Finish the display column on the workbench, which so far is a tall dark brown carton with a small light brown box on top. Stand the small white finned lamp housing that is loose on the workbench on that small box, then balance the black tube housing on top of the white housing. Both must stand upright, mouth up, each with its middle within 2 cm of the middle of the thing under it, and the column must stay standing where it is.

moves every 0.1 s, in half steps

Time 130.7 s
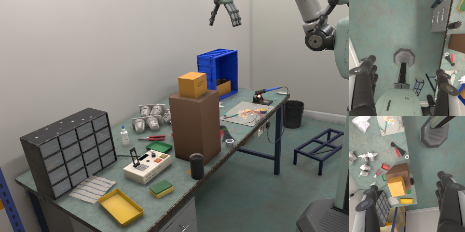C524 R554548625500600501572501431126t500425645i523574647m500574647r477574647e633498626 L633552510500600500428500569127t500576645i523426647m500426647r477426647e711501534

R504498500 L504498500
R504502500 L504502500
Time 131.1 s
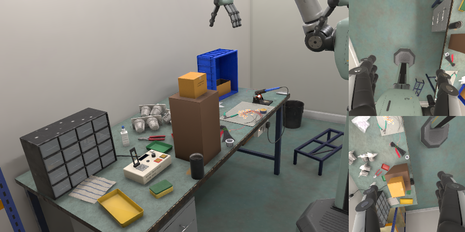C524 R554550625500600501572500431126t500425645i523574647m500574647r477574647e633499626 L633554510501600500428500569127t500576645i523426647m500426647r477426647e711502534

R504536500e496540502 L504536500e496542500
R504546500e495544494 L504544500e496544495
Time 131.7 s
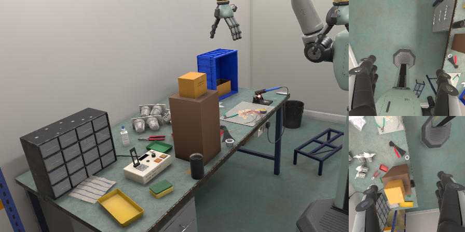C524 R554565624500600501572501431126t500425645i523574647m500574647r477574647e633512624 L633569510501600500428500569127t500576645i523426647m500426647r477426647e711515532

R504536500e495542503 L505536502e495542503
R504536500e496542502 L504536500e495542503
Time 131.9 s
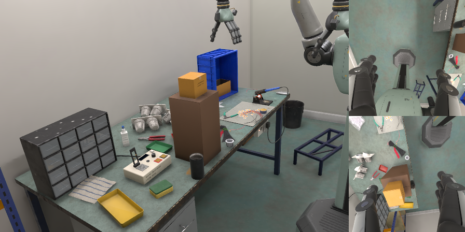C524 R554569625500600501572500431126t500425645i523574647m500574647r477574647e633516624 L633573510501600500428500569127t500576645i523426647m500426647r477426647e711519532

R504538500e496542500 L504538500e494544501
R504540500e496544500 L504540498e496544500
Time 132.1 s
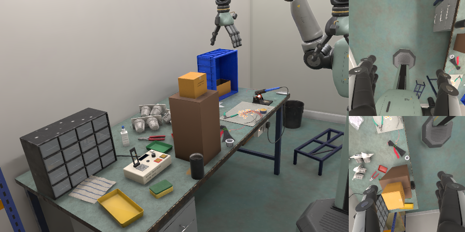C524 R554574625500600501572500431126t500425645i523574647m500574647r477574647e633520624 L633577510501600500428500569127t500576645i523426647m500426647r477426647e711524532

R504536500e495544504 L504538498e495544503
R504536500e495542504 L504538500e495544503
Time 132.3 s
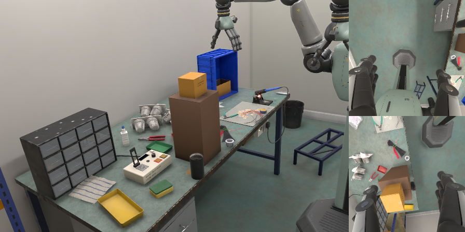C524 R554578625500600501572500431126t500425645i523574647m500574647r477574647e633525625 L633582510501600500428500569127t500576645i523426647m500426647r477426647e711528533

R503536501e496542502 L505538502e495542503
R503538501e496542500 L504538500e496542500
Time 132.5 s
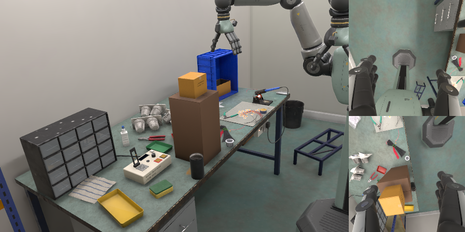C524 R554583625500600501572500431126t500425645i523574647m500574647r477574647e633529625 L633586510501600500428501569127t500576645i523426647m500426647r477426647e711532533

R504536500e496542502 L504538500e496542502
R504530500e496542511 L504530500e494544507
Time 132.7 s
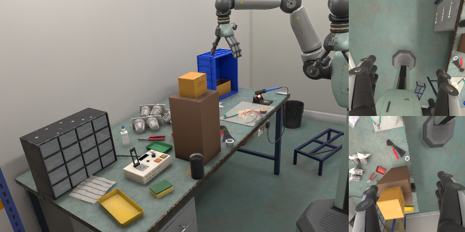C524 R554587625500600501572500431126t500425645i523574647m500574647r477574647e633534625 L633590510501600500428500569127t500576645i523426647m500426647r477426647e711537533

R504518500e496536515 L504518500e492536512
hold
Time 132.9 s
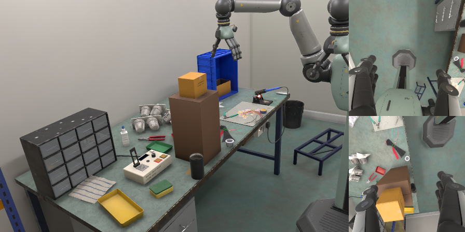C524 R554589625500600501572500431126t500425645i523574647m500574647r477574647e633538626 L633592510501600500428500569127t500576645i523426647m500426647r477426647e711541534

R504498500
hold
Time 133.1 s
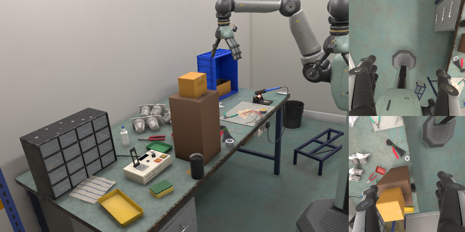C524 R554588625500600501572500431126t500425645i523574647m500574647r477574647e633538627 L633591510501600500428500569127t500576645i523426647m500426647r477426647e711541534

hold
hold
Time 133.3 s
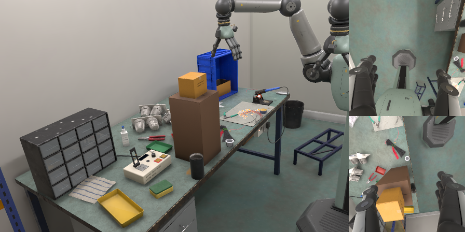C524 R554588624500600501572500431126t500425645i523574647m500574647r477574647e633538627 L633592510501600500428500569127t500576645i523426647m500426647r477426647e711541534

R504512500t500502500i500498500m500498500r500498500
R505528502498498501500t500506500i500494500m500494500r500494500e501498460
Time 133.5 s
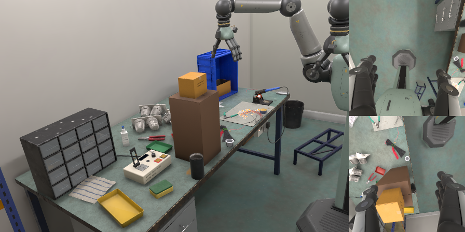C524 R554591625500600500572500431126t500426645i523572647m500572647r477572647e633538625 L633592510501600500428500569127t500576645i523426647m500426647r477426647e711541534

R505550502498496501500t500509500i500491500m500491500r500491500e503498435
R505568502499496503500t500510500i500490500m500490500r500490500e493506419
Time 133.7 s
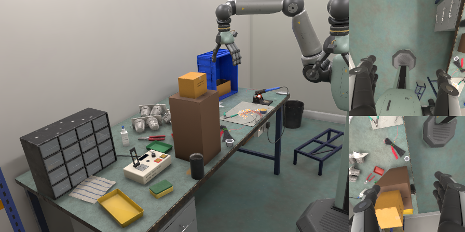C524 R554597625500600500573500432116t500432645i523566647m500566647r477566647e634537619 L633592510501600500428500569127t500576645i523426647m500426647r477426647e711541534

R505584502497494503500t500510500i500490500m500490500r500490500e481516407 L504500498
R506596504497492503500t500508500i500490500m500490500r500490500e471526410
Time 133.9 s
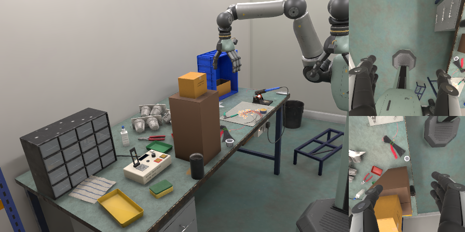C524 R554607625499600498575500434105t500437646i523560647m500560647r477560647e632539608 L633592510501600500428500569127t500576645i523426647m500426647r477426647e711541534

R505600506497490503500t500506499i500489499m500489499r500489499
R507602506495488504500t500506499i500489499m500489499r500489499
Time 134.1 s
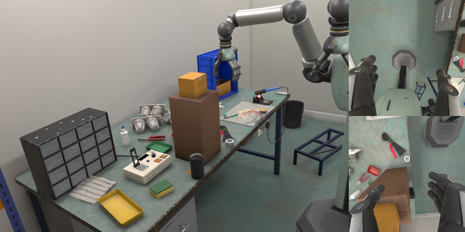C524 R555616625498600498577500436097t500440646i523555647m500555647r477555647e629542600 L633592510501600500428500569127t500576645i523426647m500426647r477426647e711541534

R507600506495488504500t500506500i500489500m500489500r500489500
R509602505495490504500t500508499i500494500m500494500r500494500
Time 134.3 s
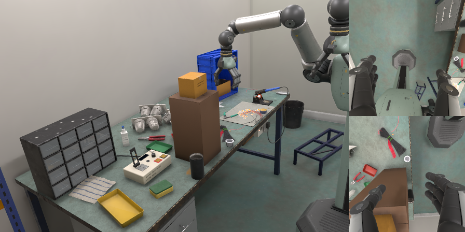C524 R555630626497600495581500441086t500444645i523547646m500547646r477547646e625546594 L633592510501600500428500569127t500576645i523426647m500426647r477426647e711541534

R508602503495488504500t500509499i500494500m500494500r500494500
R508602503495488504500t500509500i500495500m500495500r500495500
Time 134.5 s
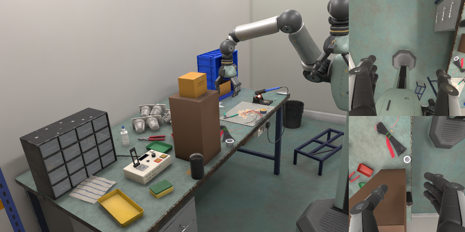C524 R555641626496600493583500445078t500449645i523545646m500545646r477545646e621551590 L633592510501600500428500569127t500576645i523426647m500426647r477426647e711541534

R506600504495488504500t500509500
R507602506493488503500t500505500i500496500m500496500r500496500
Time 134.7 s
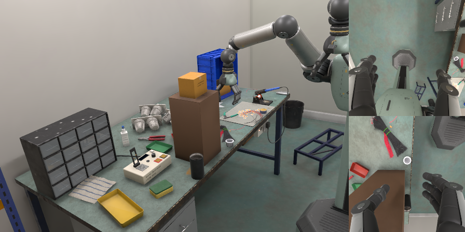C524 R556653627495599491586500449071t500453645i523542646m500542646r477542646e616555588 L633592510501600500428500569127t500576645i523426647m500426647r477426647e711541534

R508600503493488503500t500499500i500499500m500499500r500499500
R508602503495490504500t500501500e453546504
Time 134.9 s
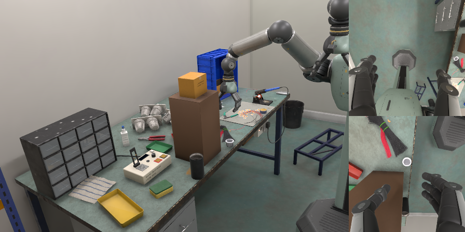C524 R556664627494599488588499452070t500453645i523541646m500541646r477541646e611560588 L633592510501600500428500569127t500576645i523426647m500426647r477426647e711541534

R508602503497490503500
R508598503497492503500t500511500i500495500m500495500r500495500
